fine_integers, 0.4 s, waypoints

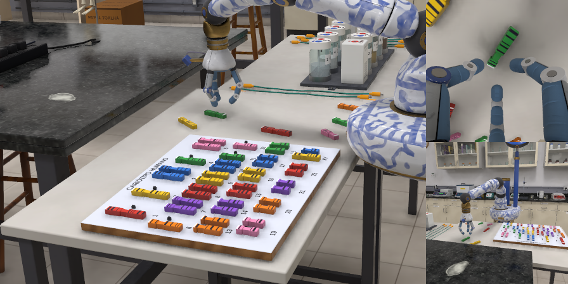R 633 -135 905, 0 -1 -100, -28 -96 1, 41, tips 0 -28 147, 24 14 147, -25 14 146. Base. Camera -128 1631 1506, 38 -85 -35, -92 -39 -5
63308,-13488,90483,30972,-4357,-45,4073,0,-2825,14662,2447,1391,14675,-2485,1432,14633,0,0,0

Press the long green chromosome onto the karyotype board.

63459,-14085,89869,30909,-4925,-54,4075,0,-2767,14657,2480,1401,14684,-2517,1431,14623,-5,-12,-2
